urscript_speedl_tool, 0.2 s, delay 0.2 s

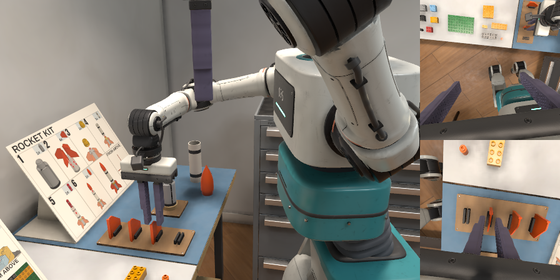R -160 520 815, 0 100 0, -97 0 24, 22. L -13 118 568, 0 100 0, -1 0 100, 128. Base. Camera 590, -1 35 93, 100 3 0

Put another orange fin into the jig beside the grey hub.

speedl(in_tool([0.001, -0.001, 0.043, 0.00, 0.00, 0.00]), a=5) # right
rq_move(212) # right
speedl(in_tool([0.000, 0.000, 0.000, 0.00, 0.00, 0.00]), a=5) # left
rq_move(0) # left
set_base([0.000, 0.000, 0.00])
